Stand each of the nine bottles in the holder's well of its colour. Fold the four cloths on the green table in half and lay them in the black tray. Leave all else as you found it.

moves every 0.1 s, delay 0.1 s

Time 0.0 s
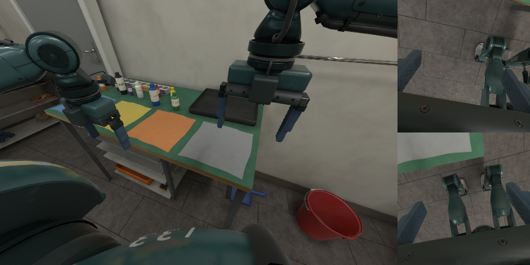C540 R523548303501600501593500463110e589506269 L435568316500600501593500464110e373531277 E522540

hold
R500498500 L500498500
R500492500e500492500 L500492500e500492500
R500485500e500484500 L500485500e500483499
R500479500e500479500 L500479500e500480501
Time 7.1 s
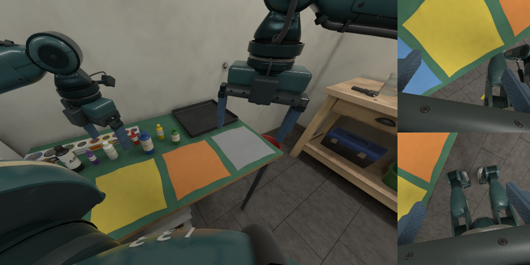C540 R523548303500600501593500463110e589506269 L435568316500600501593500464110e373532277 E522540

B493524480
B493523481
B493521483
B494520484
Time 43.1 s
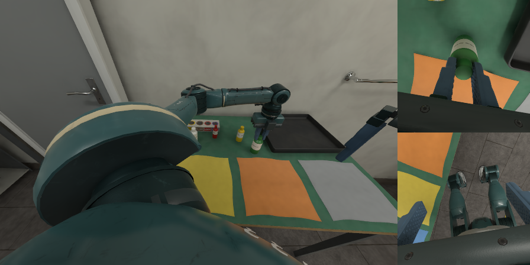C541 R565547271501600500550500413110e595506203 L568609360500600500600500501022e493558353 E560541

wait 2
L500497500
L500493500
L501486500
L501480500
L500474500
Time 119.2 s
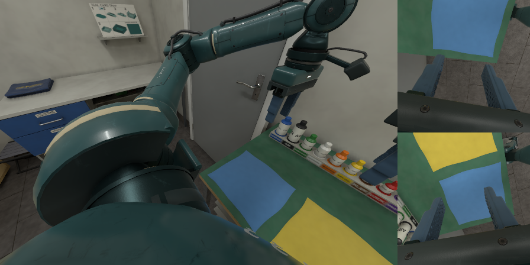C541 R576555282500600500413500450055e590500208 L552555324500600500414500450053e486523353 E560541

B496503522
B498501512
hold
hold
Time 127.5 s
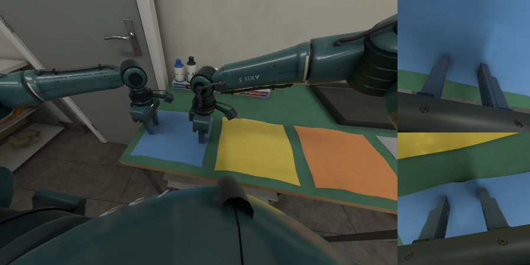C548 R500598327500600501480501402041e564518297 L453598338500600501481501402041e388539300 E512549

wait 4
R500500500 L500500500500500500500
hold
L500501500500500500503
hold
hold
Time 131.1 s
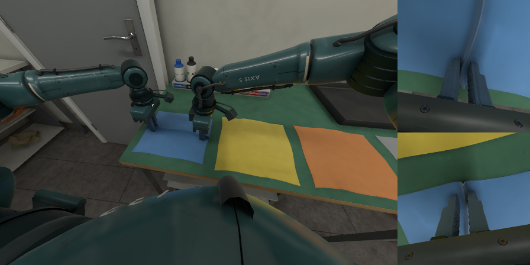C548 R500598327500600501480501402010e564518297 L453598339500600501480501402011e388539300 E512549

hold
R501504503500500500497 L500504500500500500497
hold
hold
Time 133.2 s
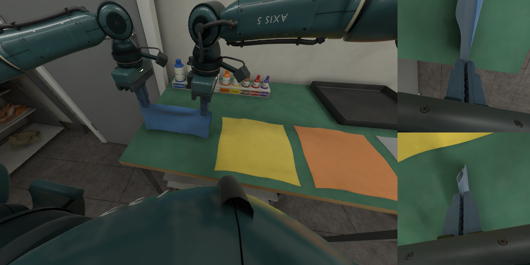C548 R501568327500600501476501403002e567506291 L454569338501600499476500403003e389529301 E512549

R512479499 L512479499
R516482498 L515482499
R519488499e515492491 L519487499
R522492500 L522491498500499500500
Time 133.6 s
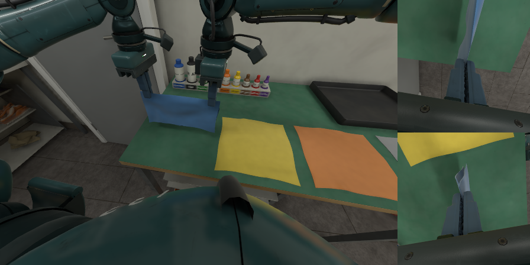C548 R508559326500600501476501403002e573501287 L461559338500600499476499403003e395524305 E512549

R525495500500499500500 L525495498
R527498500 L526498499
R527499500500499500500 L527499499500499500500e519493510
R527499500 L527499499e521492510
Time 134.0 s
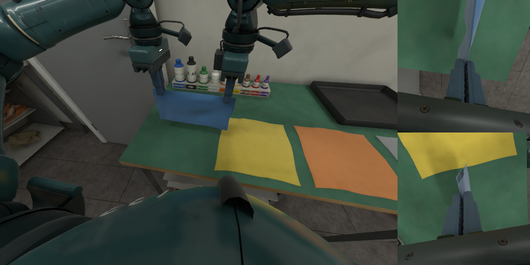C548 R518557327499600501477501403002e579500285 L470558337500600499477499403003e402523309 E512549

R528499499499499499500 L527499499500499500500e521495510
R528499500 L527500499e521496509
R527500500500499500500 L527500499500499499500e521496508
R527500500500499500500 L527499498
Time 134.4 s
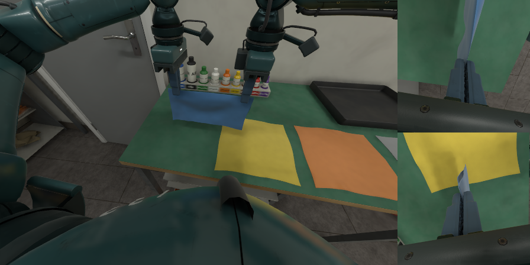C548 R530557327500600500479500402002e588501281 L483557336500600499479499402003e411520313 E512549

R527499500500499500500 L526499498500499500500
R525499500500499500500 L524499499500498500500
R522500500 L521499500
R517500500500499499500 L516499500
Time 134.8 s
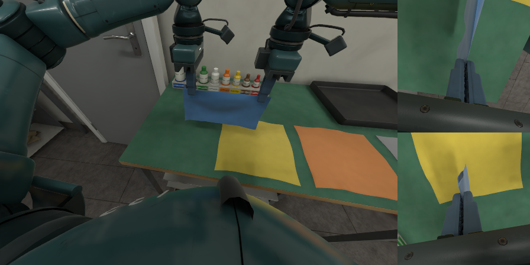C548 R541556327499600501480501402002e597503277 L494557336501600499481499402003e421518316 E512549

R511500500 L511500499
R507499500 L507500499
hold
R501500500
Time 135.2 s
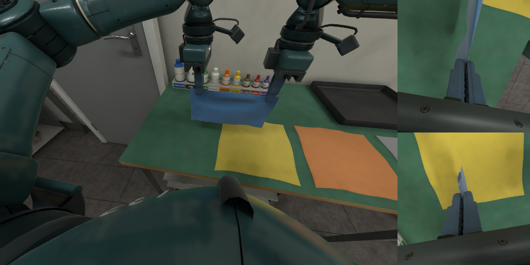C548 R546556327500600501481501402002e600504275 L498557336501600499481499402003e426518317 E512549

hold
hold
hold
hold
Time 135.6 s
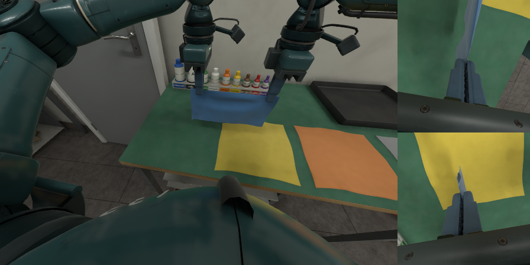C548 R546556327500600501481501402002e600504275 L498557336501600499481499402003e426518317 E512549

hold
hold
hold
hold
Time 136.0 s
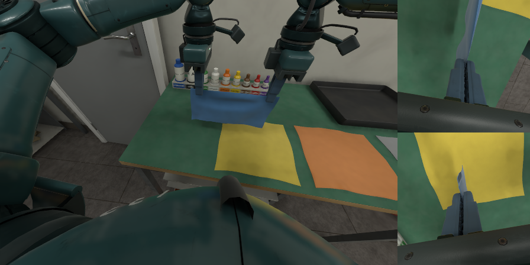C548 R546556327500600501481501402002e600504275 L498557336501600499481499402003e426518317 E512549

hold
hold
hold
hold
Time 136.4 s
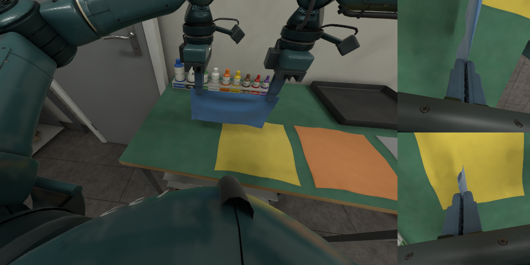C548 R545556327500600501481501402002e600504275 L498557336501600499481499402003e426518317 E512549

hold
B500498500
B500495500
B501493500
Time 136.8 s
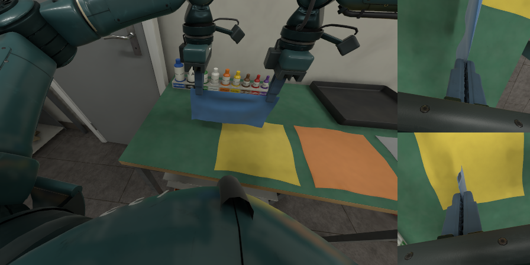C548 R546556327500600501481501402002e600504275 L498557336501600499481499402003e426518317 E512549

B501491500
B501489500
B502486500
B502484499
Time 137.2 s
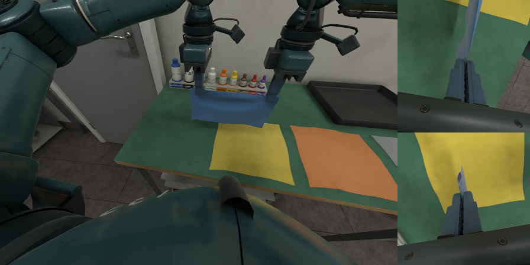C548 R546556327500600501481501402002e599504275 L498557336501600499481499402003e425518318 E512549

B502482499
B502480500
B502478500
B502476500
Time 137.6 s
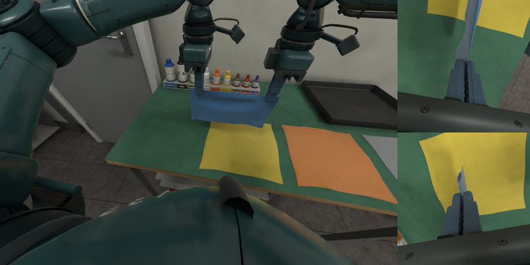C548 R546556327500600501481501402002e599504275 L498557336501600499481499402003e425518318 E512549

B503474500
B503473499
B503471499
B503470500
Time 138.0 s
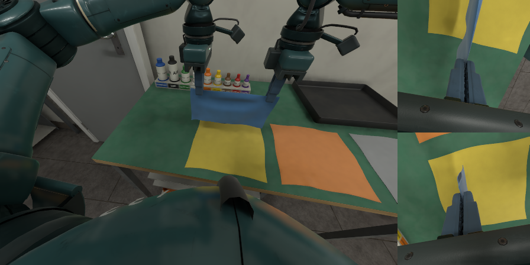C548 R545556327500600501481501402002e598504275 L498557336501600499481499402003e424518317 E512549

B504468500
B504466499
B504465499
B504464499
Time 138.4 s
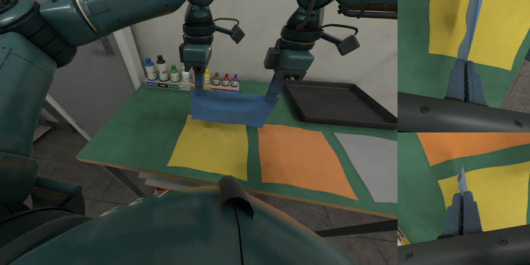C548 R546556327500600501481501402002e598504275 L498557336501600499481499402003e424518318 E512549

B504464500
B504463500
B504462499
B504461499
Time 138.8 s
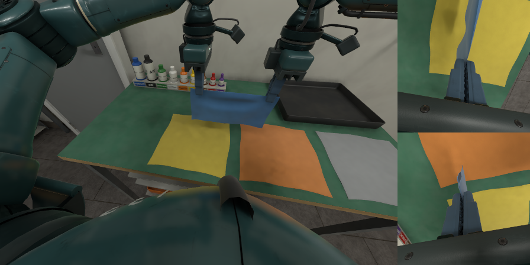C548 R546556327500600501481501402002e598504275 L498557336501600499481499402003e424518318 E512549

B504460499
B504460500
B504460500
B504460499
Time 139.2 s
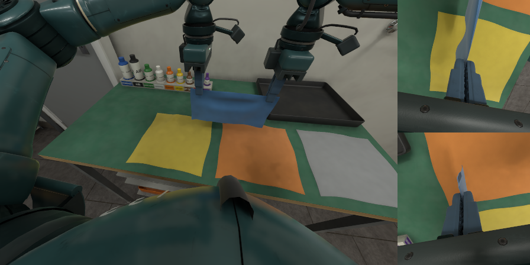C548 R545556327500600501481501402002e598504275 L498557336501600499481499402003e424518318 E512549

B504460499
B505461499
B505461500
B504461500
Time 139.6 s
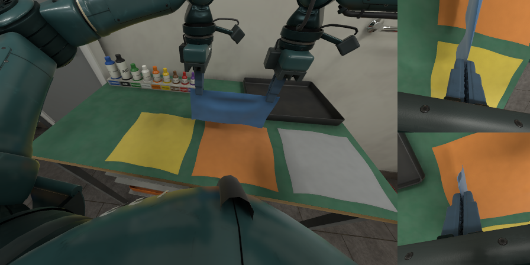C548 R545556327500600501481501402002e598504275 L498557336501600499481499402003e424518318 E512549

B504462499
B504463499
B504463499
B503464500
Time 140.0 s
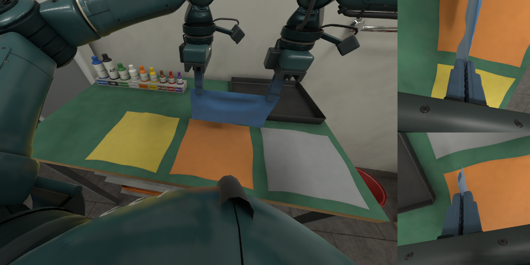C548 R546556327500600501481501402002e598504275 L498557336501600499481499402003e424518318 E512549

B503466500
B504467499
B504468499
B503470500
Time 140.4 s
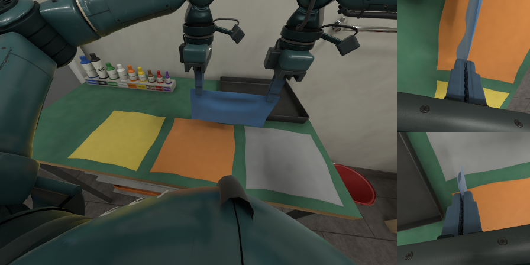C548 R546556327500600501481501402002e598504275 L498557336501600499481499402003e424518318 E512549

L500500500 B503472500
B503473499
B503474499
B502476500
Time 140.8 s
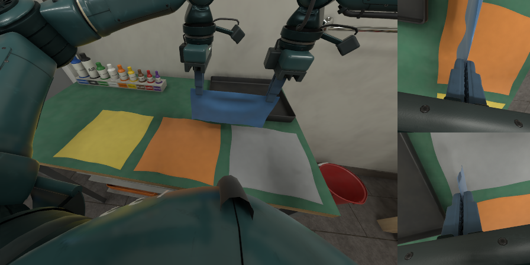C548 R546556327500600501481501402002e599504275 L498557336501600499481499402003e424518317 E512549

B502479500
B502481500
B502483500
B502485500
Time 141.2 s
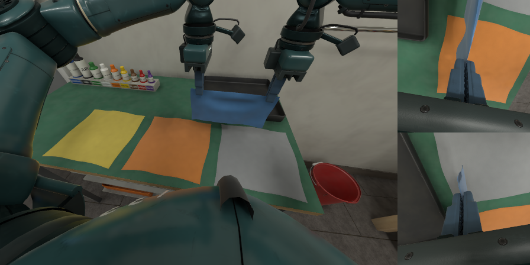C548 R546556327500600501481501402002e599504275 L498557336501600499481499402003e425518318 E512549

B502487499
B501489499
B501491500
B500494500
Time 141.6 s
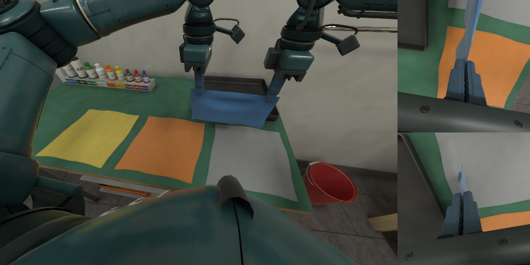C548 R545556327500600501481501402002e599504275 L498557336501600499481499402003e425518318 E512549

B500496500
hold
hold
hold
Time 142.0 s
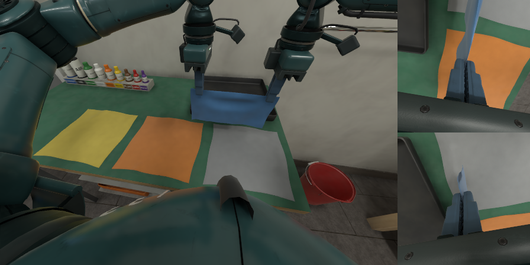C548 R545556327500600501481501402002e600504275 L498557336501600499481499402003e426518318 E512549

hold
hold
E493495
E474484
E456472
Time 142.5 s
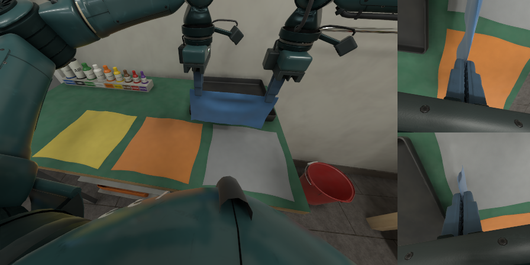C548 R544557328500600501483501402002e599504276 L496557335501600499482499402003e425518316 E511548

E453470
E467479
hold
hold
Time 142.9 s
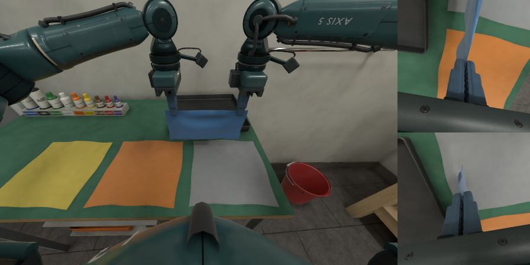C541 R526559333500600501500501400002e590507292 L478559333501600499500499400003e411521301 E501542

hold
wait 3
R500500502501500500500 L500500502501500500500
R500500505 L500500505
R500500510503500500500 L500500509503500500500
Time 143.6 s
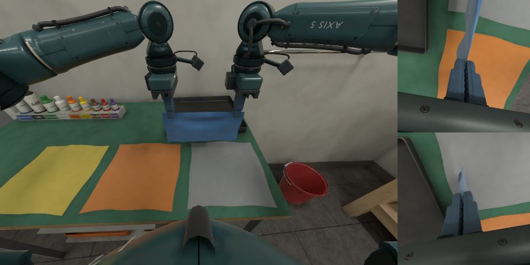C541 R525559334500600501501501400002e589507293 L477559333501600500501500400003e410521300 E500541

R500501514504499500500 L499501513505499501500
R500501519506499500500 L499501517506499501500
R500501523507499500500 L500501522507499500500
R500501527509499500500 L500501526508499500500
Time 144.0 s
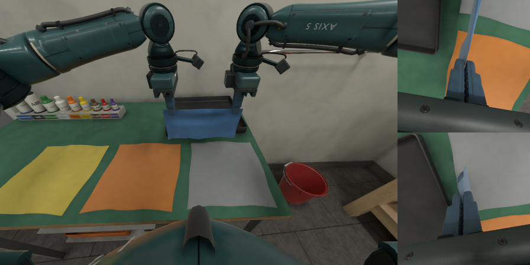C541 R525559340500600507502507400002e588507294 L477560338500600506502506400003e411521301 E500541

R500501529510499500500 L499501528510499501500
R500500530510499500500 L499500529510499501500
R500500531510499501500 L499500529510499501500e505497501
R500501531510499501500 L499500529510499500500
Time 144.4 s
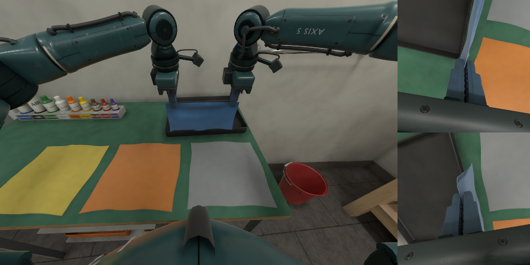C541 R524559352499598520503520402002e585509296 L476560350499598519503519402003e413521302 E500541

R501501530510499500500 L499500528510499500500
R500500530510499500500 L499500528510499501500
R500500531510499500500e492501504 L499500529510499501500
R501501531510499500500 L499500529510498501500
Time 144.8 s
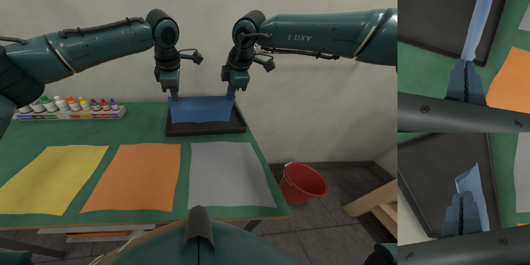C541 R524560365498594534505534406002e583511298 L476560363498594533504533406003e415521303 E500541

R500500530510499500500 L499501529511498501500
R500500530509499500500 L499500529511499501500
R500500530510499500500 L498500528510499500500
R501501529510500501500 L498501527509499500500e506501502
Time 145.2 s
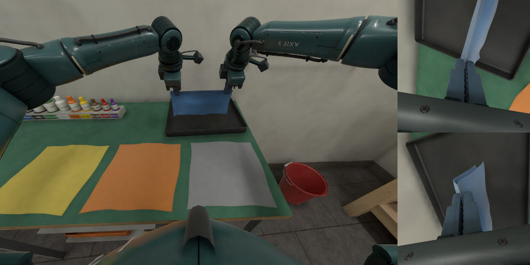C541 R524560379497588547506547412002e579512300 L476560375496588547506547412003e418522304 E500541

R500502527509500501500 L498502527509499501500
R500502526508499500500 L498502526508499501500
R500503525507500500500 L498504524508499501500
R500504524507500500500 L497504523507500501500
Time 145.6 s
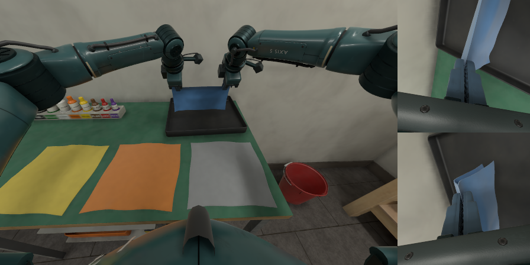C541 R523560391495581558507558419002e576516303 L476560387495582558506558419003e422524305 E500541

R500505523507500500500 L497504523507500500500
R500505523507500500500 L497505523507499500500
R501506522506501500500 L497506522506499501500
R501505522506501500500 L498506522506500501500
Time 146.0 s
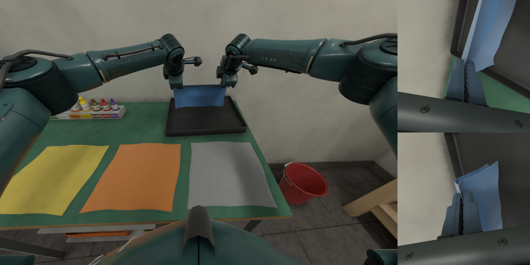C541 R522563402494575566507567426003e570521306 L475563398495574567506567426003e427528307 E500541

R501505522507500500500 L497506522506500501500
R500506522507500500500 L497505522506500501500
R501506521506501501500 L497505521506499500500
R500505520506501501500 L497505520506499500500
